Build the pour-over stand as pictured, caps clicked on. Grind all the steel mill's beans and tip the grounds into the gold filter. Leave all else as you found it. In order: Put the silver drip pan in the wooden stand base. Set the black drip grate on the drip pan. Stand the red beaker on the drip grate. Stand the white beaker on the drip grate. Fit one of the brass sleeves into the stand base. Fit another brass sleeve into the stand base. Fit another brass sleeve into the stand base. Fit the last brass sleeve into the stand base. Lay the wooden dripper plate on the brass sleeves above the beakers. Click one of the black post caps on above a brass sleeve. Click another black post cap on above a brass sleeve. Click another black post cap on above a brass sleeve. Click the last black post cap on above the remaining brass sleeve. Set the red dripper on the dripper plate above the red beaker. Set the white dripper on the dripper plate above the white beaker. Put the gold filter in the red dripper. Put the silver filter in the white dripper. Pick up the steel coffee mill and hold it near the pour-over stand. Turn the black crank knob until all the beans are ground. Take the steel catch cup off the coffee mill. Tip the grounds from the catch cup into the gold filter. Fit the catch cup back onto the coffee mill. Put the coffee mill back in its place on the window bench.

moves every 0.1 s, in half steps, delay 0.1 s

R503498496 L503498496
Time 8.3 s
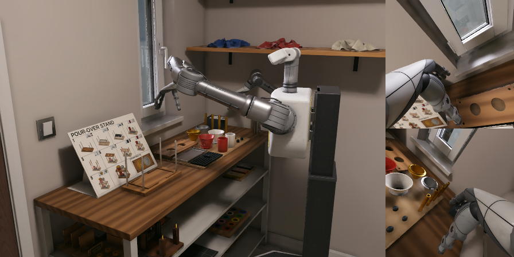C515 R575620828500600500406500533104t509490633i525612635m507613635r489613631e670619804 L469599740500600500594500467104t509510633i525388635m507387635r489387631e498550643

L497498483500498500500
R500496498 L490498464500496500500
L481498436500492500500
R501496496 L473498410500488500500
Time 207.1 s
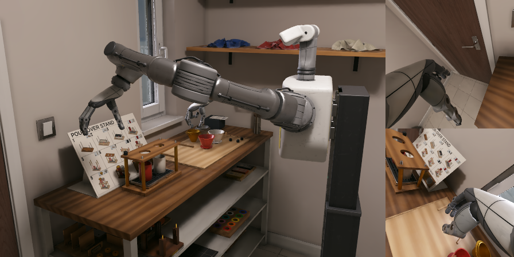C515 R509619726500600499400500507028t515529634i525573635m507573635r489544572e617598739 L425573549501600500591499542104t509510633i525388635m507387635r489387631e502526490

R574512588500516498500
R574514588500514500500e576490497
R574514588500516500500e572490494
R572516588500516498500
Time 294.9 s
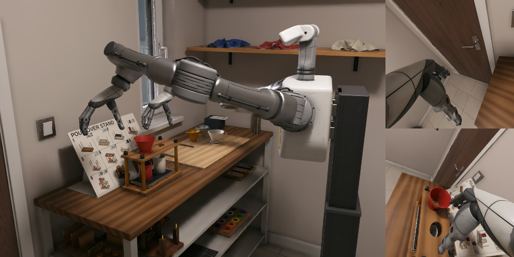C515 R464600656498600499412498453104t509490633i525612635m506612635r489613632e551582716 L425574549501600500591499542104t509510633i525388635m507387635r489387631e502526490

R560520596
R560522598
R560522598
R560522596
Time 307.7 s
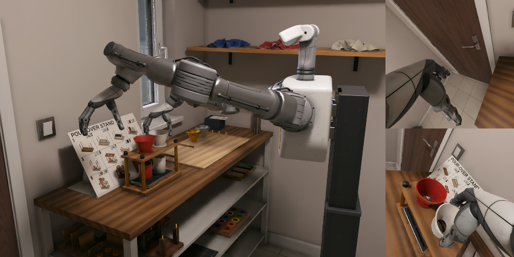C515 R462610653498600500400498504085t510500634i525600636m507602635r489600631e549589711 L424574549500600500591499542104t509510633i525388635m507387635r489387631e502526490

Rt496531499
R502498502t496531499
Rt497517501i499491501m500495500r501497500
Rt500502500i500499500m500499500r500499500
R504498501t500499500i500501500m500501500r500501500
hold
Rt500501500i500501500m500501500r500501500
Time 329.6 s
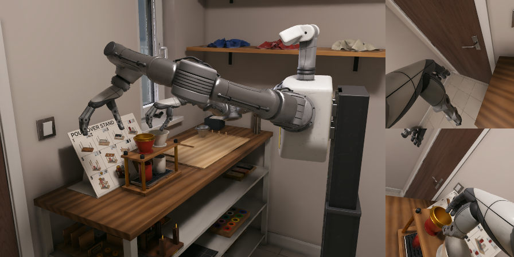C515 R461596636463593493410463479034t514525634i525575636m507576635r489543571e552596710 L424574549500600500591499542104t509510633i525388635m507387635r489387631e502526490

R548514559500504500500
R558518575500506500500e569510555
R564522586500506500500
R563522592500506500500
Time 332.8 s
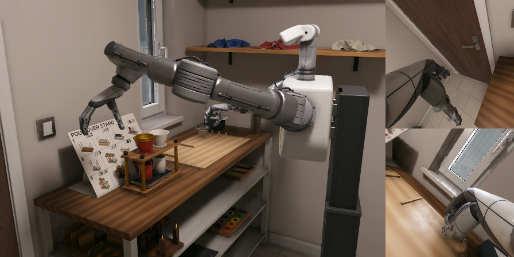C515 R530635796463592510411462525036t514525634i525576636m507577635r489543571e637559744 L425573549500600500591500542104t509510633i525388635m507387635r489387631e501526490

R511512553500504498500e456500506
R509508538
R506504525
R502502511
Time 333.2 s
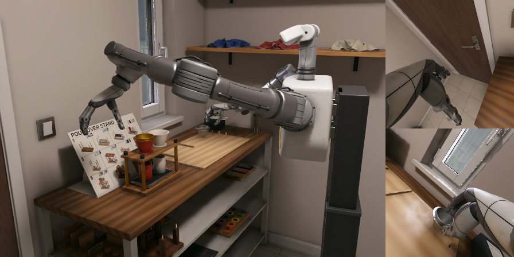C515 R532637807464593511411462527036t514525634i525576636m507577635r489543571e630559745 L425573550500600500591500542104t509510633i525388635m507387635r489387631e501526490

R500500502
R502502498
R503502496
hold
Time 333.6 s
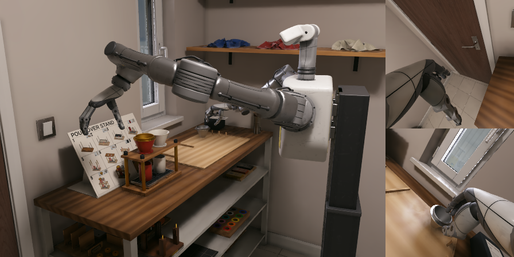C515 R532638808464593511411463527036t514525634i525576636m507577635r489543571e630560745 L425573549500600500591500542104t509510633i525388635m507387635r489387631e501526490

R503500496
hold
hold
hold
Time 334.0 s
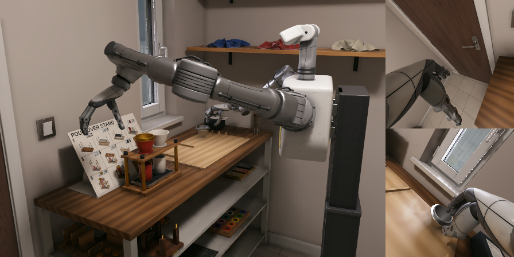C515 R532638808464593511411462527036t514525634i525576636m507577635r489543571e630560745 L425573549500600500591500542104t509510633i525388635m507387635r489387631e501526490

hold
hold
R499496492
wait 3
R490516498500502500500
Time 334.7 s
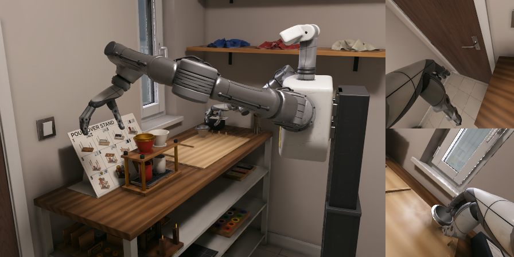C515 R531638808464593511411463527036t514525634i525576636m507577635r489543571e630560745 L425573549500600500591500542104t509510633i525388635m507387635r489387631e501526490

R482536499
R476548500
R479544502
R486534502
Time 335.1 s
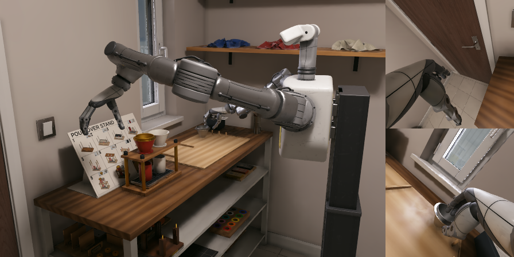C515 R528645808464593511412463528036t514525634i525576636m507577635r489543571e626566746 L425573549500600500591500542104t509510633i525388635m507387635r489387631e501526490

R494520499
R498508498
hold
hold
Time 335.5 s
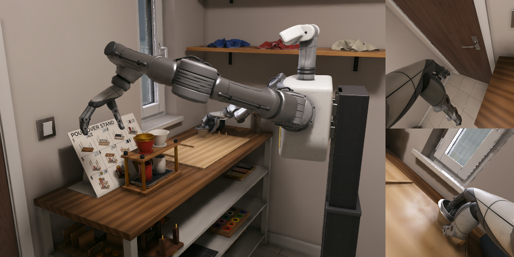C515 R526650809464593511412463528036t514525634i525576636m507577635r489543571e623571746 L425573549500600500591500542104t509510633i525388635m507387635r489387631e502526490

Rt500502500i500497500m500498500
Rt501505500i500494500m500495500
Ri500494500m500495500
Rt501504500i500494500m500495500
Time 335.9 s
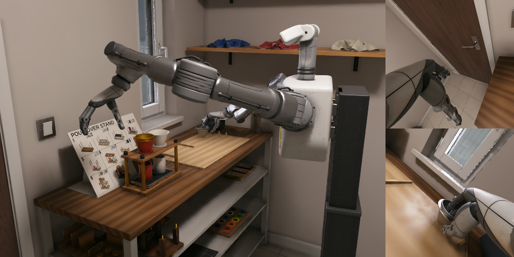C515 R526650809464593511412463528029t515528634i525572636m507573635r489543571e623571746 L425573549500600500591500542104t509510633i525388635m507387635r489387631e501526490

Rt501504500i500494500m500495500
Ri500494500m500495500
Rt501503501i500494500m500494500
Rt501503501i500494500m500494500
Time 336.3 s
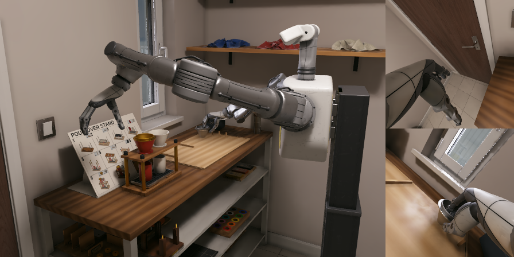C515 R526650809464593511412463528016t516533634i525564636m507566636r489543571e623571746 L425573549500600500591500542104t509510633i525388635m507387635r489387631e502526490

R501496496t501505500i500494500m500494500
Rt501507500i500493500m500494500
Rt501506500m500494500
Ri500497499m500495500
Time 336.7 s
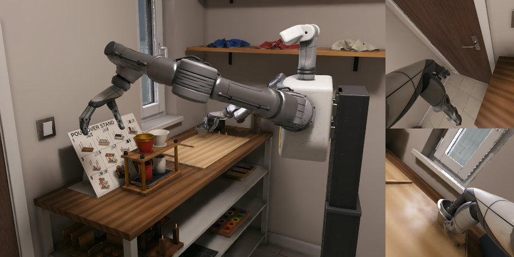C515 R526650809464593511412463528004t516538635i526558637m507559636r489543571e623571746 L425573549500600500591500542104t509510633i525388635m507387635r489387631e501526490

Rt501508497i499494497m499497498
Rt502516494i498490496m499495496r500500497
Rt502521491i497488495m499492494
Rt502518493r500500497
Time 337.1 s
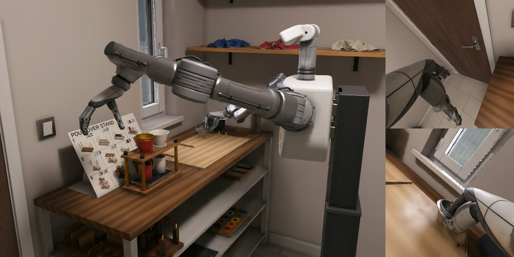C515 R526650809464593511412462528000t517541634i527556636m507558635r489543568e623571746 L425573549500600500591500542104t509510633i525388635m507387635r489387631e501526490

Rt501517494r500500497
Rt501517493m499492496r500500497
Rt501517493r500501497
Rt501517493r500501497
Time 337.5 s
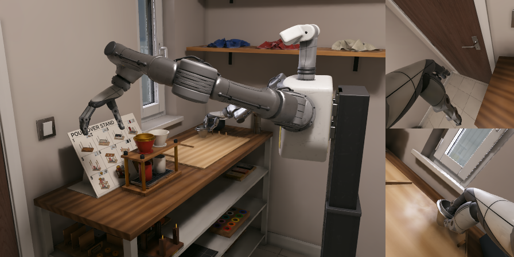C515 R526650809464593511412462528000t517541633i526556636m506558634r489544564e623571746 L425573549500600500591500542104t509510633i525388635m507387635r489387631e501526490

Rt501517494r500501497
Rt501517494r500501497
R503492496t501517494
R503484496t501517494r500501499
R499472492500498500500t501517494r500501499
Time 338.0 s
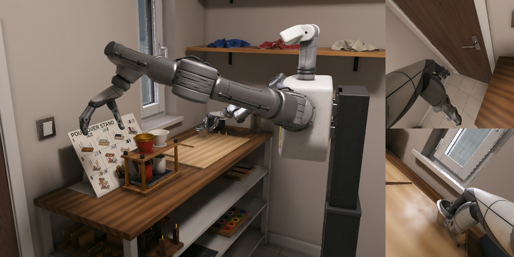C515 R526649809464593511412462528000t517541633i526556635m506557634r489545561e623570746 L425573549500600500591500542104t509510633i525388635m507387635r489387631e501526490

R497460485500496500500t500514495i497491496m500494497r500501499
R491446472500494500500t500512496i497492497m500495498
R485440459500490500500t500512496
R478438443500486500500t500513496
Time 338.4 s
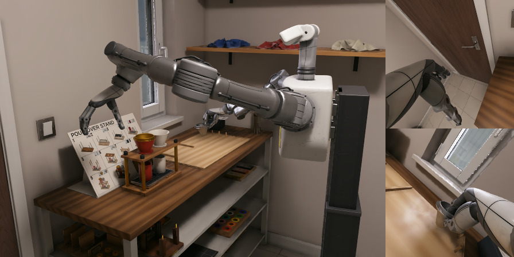C515 R524641805464593510411463525000t517541634i526556635m507558635r489546560e626562746 L425573550500600500591500542104t509510633i525388635m507387635r489387631e502526490

R474440430500484500500t500515495i498491496m499494497
R470442419500482500500t500517494i498490496m499493496
R467448411498478502500t500518493m500492496
R462450404498476502500t500518493m500492496
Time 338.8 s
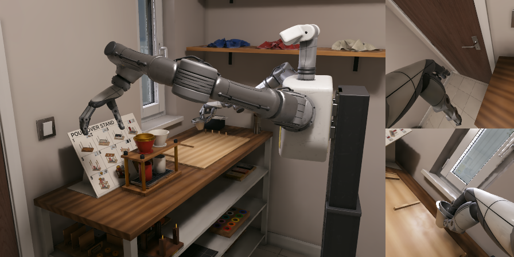C515 R519631793464593507409463516000t517541634i526555635m506558635r489546560e628555745 L425573549500600500591500542104t509510633i525388635m507387635r489387631e501526490

R462454404500476500500t500518493
R461458402500474500500t500517494
R461460402498474500500t500517494
R461458402498472500500t500517494
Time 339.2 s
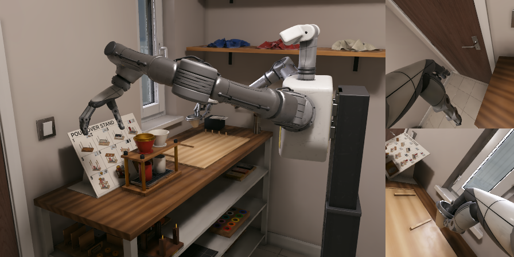C515 R510620771463593500407463498000t517541634i526555635m507557635r489546560e626547745 L425573549500600500591500542104t509510633i525388635m507387635r489387631e501526490

R461458402498472502500t500517494
R460462404498472502500t500517493
R459462401498470500500t499514495i497492497m499494497
R458462403500470500500t499516494i497491496m499493497
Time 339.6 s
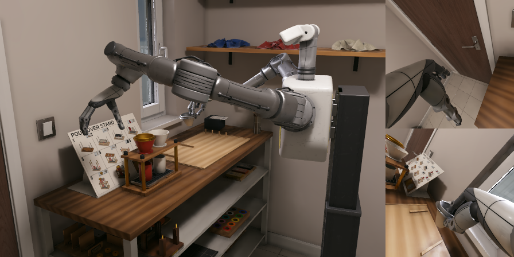C515 R502613753463593493409462482000t517541634i526555635m507557635r489546560e622543744 L425573549500600500591500542104t509510633i525388635m507387635r489387631e501526490

R458462403500472500500t500517494i497490496e446476495
R461464402498472500500t499514495i498491496m499494497e440478493
R461462402500470500500t499511496i498493497m500495497e441478492
R460464404500472500500t498511496e437482491
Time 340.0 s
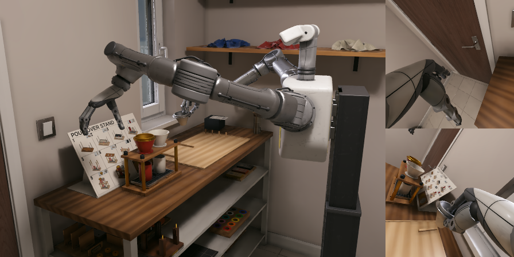C515 R494606732466593486415463464000t517541634i526555635m507558635r489546560e612538743 L425574549500600500591500542104t509510633i525388635m507387635r489387631e502526490

R458464403498472500500t498512496e433484488
R458464403498472502500t498512496e431486486
R460466404500474502500t498512496m499496498
R461466402500474500500t498512496
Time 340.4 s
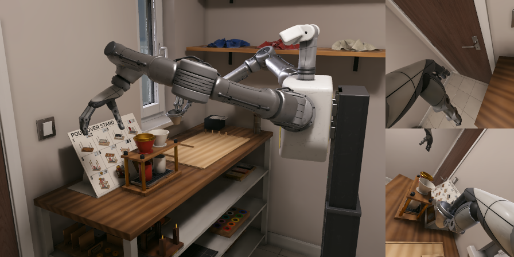C515 R484598709470593478425463445000t517540634i525555635m508557635r489546560e597533740 L425574549500600500591500542104t509510633i525388635m507387635r489387631e502526490

R461466402500474500500t498512496
R461466402500476500500t498512496m499495498
R461468402498478500500t498512496
R460470406498480502500t498512496
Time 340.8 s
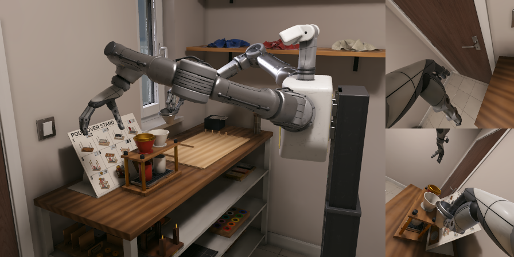C515 R476592691474593474435463434000t517540634i525555635m507558635r489546560e586530736 L425574549500600500591500542104t509510633i525388635m507387635r489387631e502526490

R461474408500480502500t498512496
R466480417500484500500t498512496
R471484424500486500500t498512496
R478492441500490502500t497512496i499494498
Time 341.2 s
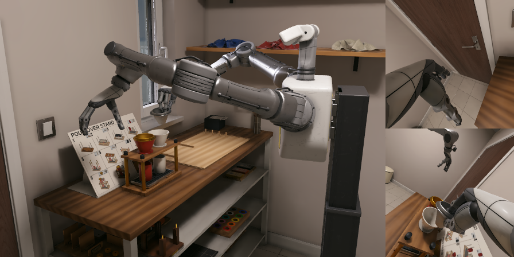C515 R468587672478593470445463425000t517540634i525555635m507558635r489546560e572528729 L424574549500600500591500542104t509510633i525388635m507387635r489387631e502526490

R486498455500492502500t497512496
R493504472t497512496m500495497
R497508485498498502500t497512496
R499510494t497512496
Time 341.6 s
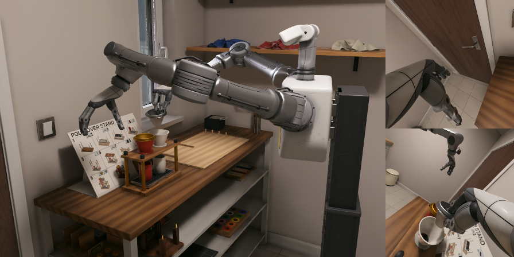C515 R463587661480593469449463422000t517540634i526555636m507557635r489546560e564529724 L424574549500600500591500542104t509510633i525388635m507387635r489387631e502526490

R502508500t497512496
R502504500500500500500t497512496
R504502501t497512496
Rt497512496
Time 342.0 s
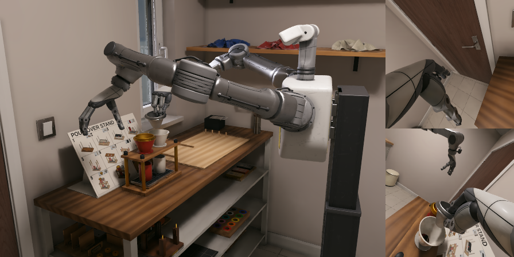C515 R463589660480593468450462422000t517540634i526555636m507558635r489546560e563530724 L425574549500600500591500542104t509510633i525388635m507387635r489387631e502526490

R504500501t497512496
Rt497512496
Rt497512496
Rt497512496
Rt496512496
Rt496512496
Rt496512496
Rt496512496
Rt496512496
R504498503t496512496
R504500503t496512496
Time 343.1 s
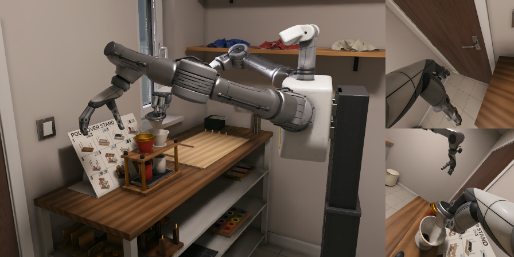C515 R463589661480593468450462422000t517540634i526555636m507558635r489546560e563530724 L424574549500600500591500542104t509510633i525388635m507387635r489387631e502526490

R504500503t496512496
Rt496512496
Rt496512496
Rt496512496
R506506501500500498500t496512496
R508522503499500494500t496512496
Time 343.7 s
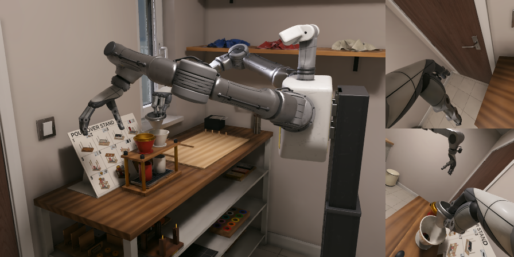C515 R463590661480593468450462422000t517540634i526555636m507558635r489546560e563530724 L424574549500600500591500542104t509510633i525388635m507387635r489387631e502526490

R509536506499500492500t496512496e485512493
R509544506497500491500t496512496
R509544506499500494500t496512496
R507540505t496512496m499496498
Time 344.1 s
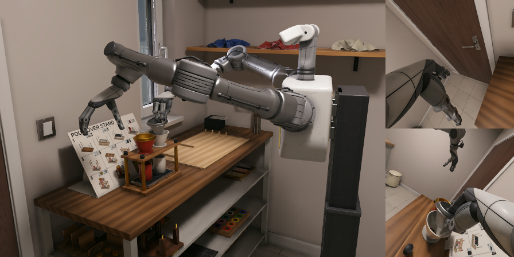C515 R465599662486593467448465422000t517540634i526555636m507558635r489546560e562534724 L424574549500600500591500542104t509510633i525388635m507387635r489387631e502526490

R506532503t496512496
R506524503t495512496
R504514501t495511496m500495498
Rt495511496
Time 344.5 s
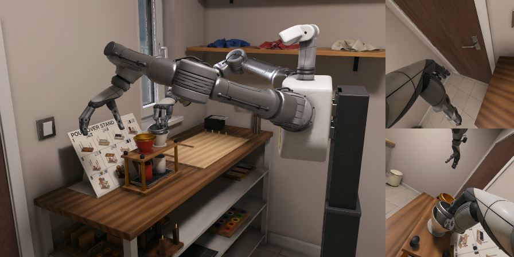C515 R465604662486594468448465422000t517540634i526555636m507558635r489546560e561537725 L425574549500600500591500542104t509510633i525388635m507387635r489387631e502526490

R502500500t495512496
Rt495511496
Rt495511496
Rt495511496
Rt495511496
Rt497506498i499496499m500497499
R502498498t500501500i500499500m500499500
R501496496t500499500i500501500m500501500
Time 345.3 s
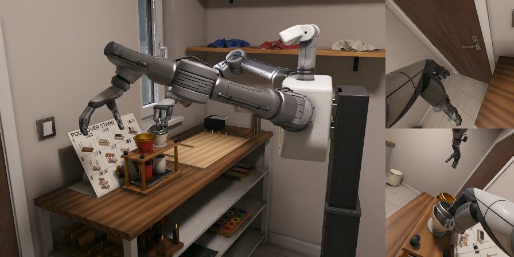C515 R465605662486594468447465422000t517540634i526555636m507558635r489546560e561538725 L424574549500600500591500542104t509510633i525388635m507387635r489387631e502526490

hold
R502494500t500500499i500501500m500501500
R504490503t500499500i500502500m500501500
R507486507t499496500i500505500m500504500
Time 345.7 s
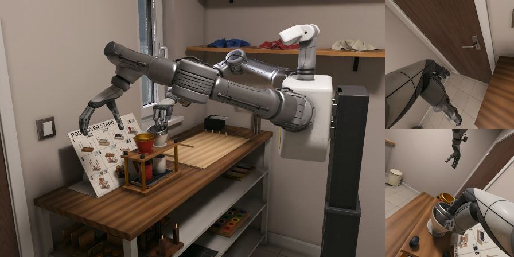C515 R465605662486594468447465422004t517538634i526557636m507559635r489546560e561537725 L424574549500600500591500542104t509510633i525388635m507387635r489387631e502526490

R510486510t499492501i500512500m500509500r500498505
R512488512t498489500i500514500m500512500
R516496513t498489500i500514500m499512500r500499507
R516508511t499493500i500508500r500499506
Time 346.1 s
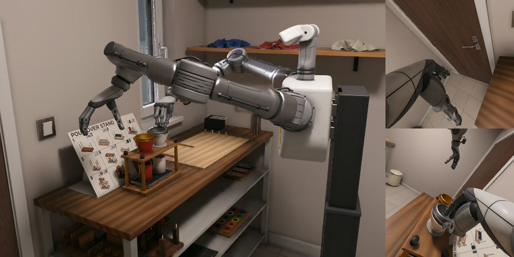C515 R466602664486594468447465422021t515530634i526568636m507568635r489545564e562536725 L425574549500600500591500542104t509510633i525388635m507387635r489387631e502526490

R511520508t500497500r500499505
R507522505t500501500m500501500r500499503
R507518507
R509510508r500500501
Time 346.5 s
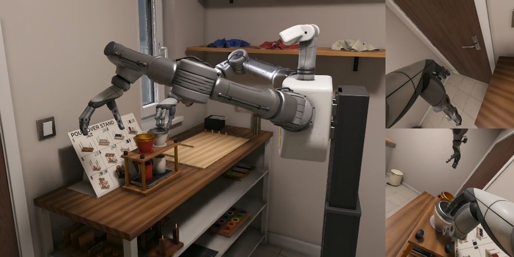C515 R468606666486594468448465422035t514525634i526576636m507576635r489543571e564538727 L424574549500600500591500542104t509510633i525388635m507387635r489387631e502526490

R509504508
R506496503
R502486498
R500472498
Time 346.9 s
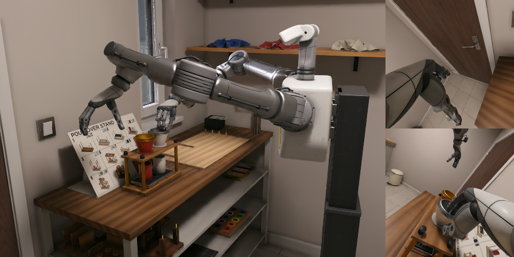C515 R469607667486594468448465422034t514525634i526576636m507576635r489543571e565538728 L425574549500600500591500542104t509510633i525388635m507387635r489387631e502526490

R502456498
R502450500
R504460501
R504474503
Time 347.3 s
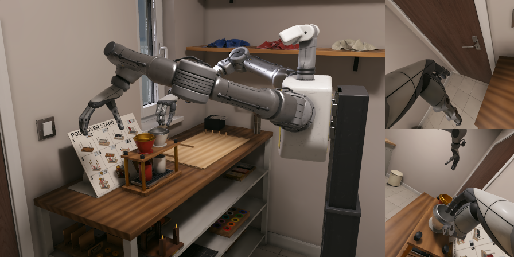C515 R469600667486594468448465422034t514525634i526576636m507576635r489543571e566534727 L424574549500600500591500542104t509510633i525388635m507387635r489387631e502526490

R504488503
R502494500
hold
hold
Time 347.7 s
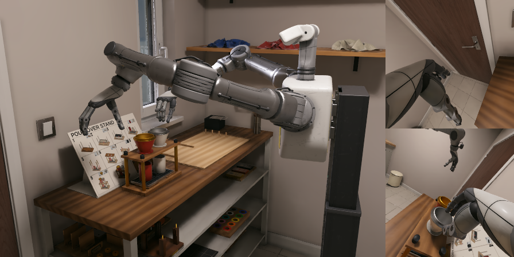C515 R469596667486594468447465422034t514525634i526576636m507576635r489543571e566532727 L424574549500600500591500542104t509510633i525388635m507387635r489387631e502526490

hold
R504498501 L520506514505502495500t500497501i500503501m500503500r500503500
L537516531512502490500t501494501i500507501m500507500r500507500
L553524544517502485500t501491500i500509500m500509500r500509500
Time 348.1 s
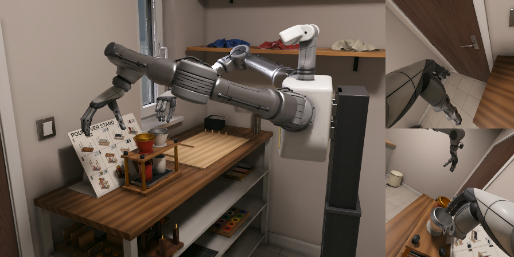C515 R469596667486594468448465422034t514525634i526576636m507576635r489543571e566532727 L428576552504600504591495541099t509507634i525392636m506391635r489390631e502527489

L564526552520504479500t501496500m500505500r500505500
L575530556521502475500t500498499m500505500r500505500
L585530560523502472500t500499500m500501500
L591526561524500470500t500490501i500505501m500503500
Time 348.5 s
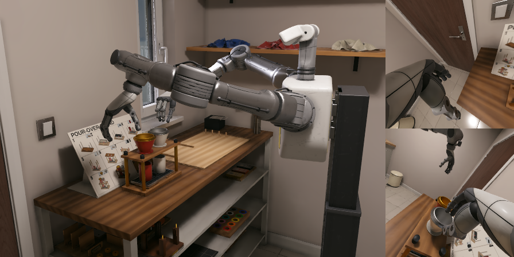C515 R469596667486594468448465422034t514525634i526576636m507576635r489543571e566532727 L443582564520596518589474537087t510501634i525397635m506398635r489398631e501530489

L591522561524500470500t500498500i500502500
L593518559524498468500t500495500i500504500
L596514556522498465500t500503499i500499500e491516506
L598508554521496463500
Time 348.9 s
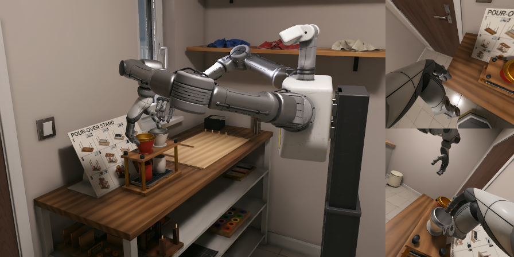C515 R469596667486594468448465422034t514525634i526576636m507576635r489543571e566532727 L461585576538587532582452533079t511496634i525401635m506399635r489399631e500533488

L598504554521496463500
L600500552521494461500
L601494550521494459500
L601490546520492457500
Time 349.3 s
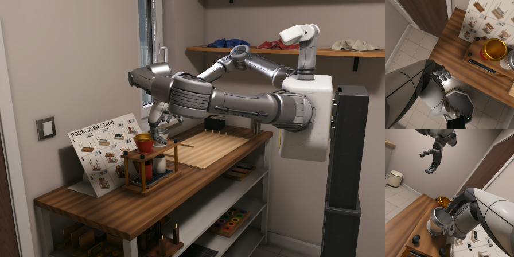C515 R469596667486594468448465422034t514525634i526576636m507576635r489543571e566532727 L484585589559566547562426526083t511499633i525399636m506400635r489399631e498537489

L600484546518492454500e491522506
L600480546517490452500
L598474544515490450500
L592470541513490449500
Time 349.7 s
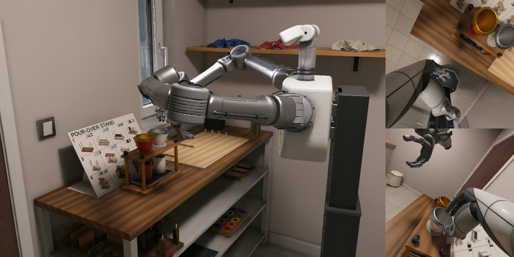C515 R469596667486594468448465422034t514525634i526576636m507576635r489543571e566532727 L503581598571542557537409521083t511499633i525399636m506400635r489399631e497540489

L587468538513490449500
L579464534511490447500
L572462531507488446500
L564462530505490448500
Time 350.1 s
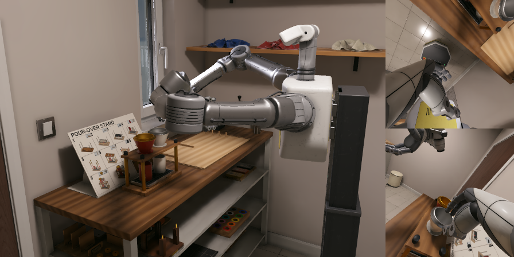C515 R469596667486594468448465422034t514525634i526576636m507576635r489543571e566532727 L520573606576510564500401515083t511499633i525399636m506400635r489399631e495547491

L556460528505490448500e490538512
L548460527503490446500e490540508
L542460526502490445500e490544510
L535462522502492445500e492552513
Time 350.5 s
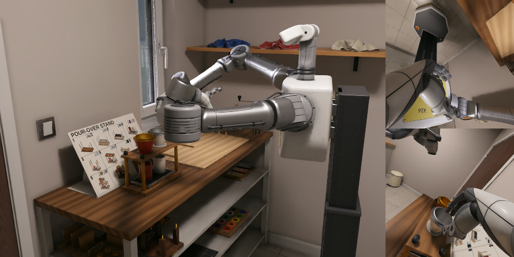C515 R469596667486594468447465422034t514525634i526576636m507576635r489543571e566532727 L532563613567477571458410511083t511499633i525399636m506400635r489399631e493557493

L527462521500492445500e494556513
L519466522498492445500e496560511
L515468521498494445500e495558515
L507474519496496444500
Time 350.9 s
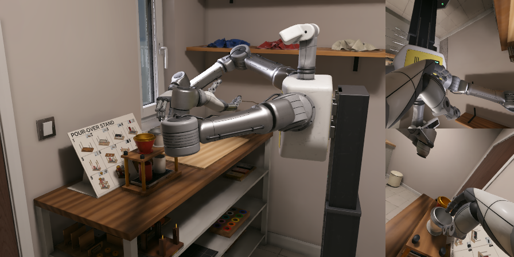C515 R469596667486594468448465422034t514525634i526576636m507576635r489543571e566532727 L535554618550455574427433509083t511499633i525399636m506400635r489399631e492567496

L501476518496496444500
L495480517493496446500
L491486517493498446500
L487490518493500446500
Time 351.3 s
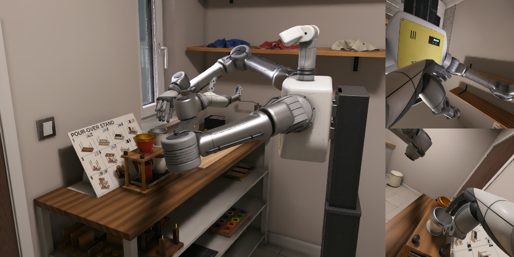C515 R469596667486594468448465422034t514525634i526576636m507576635r489543571e566532727 L533550622531445577408462510083t511499633i525399636m506400635r489399631e492577498

L482494519493500446500e513570519
L478498519491502446500e515568517
L476504518491504446500e519570520
L475510518491504446500e523574520
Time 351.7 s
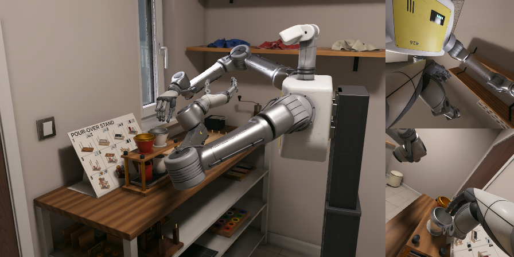C515 R469596667486594468447465422034t514525634i526576636m507576635r489543571e566532727 L527550626507442581401506513083t511499633i525399636m506400635r489399631e495595503

L473514517493504448500
L470520519491506448500
L468524519491506448500
L470528519491506448500
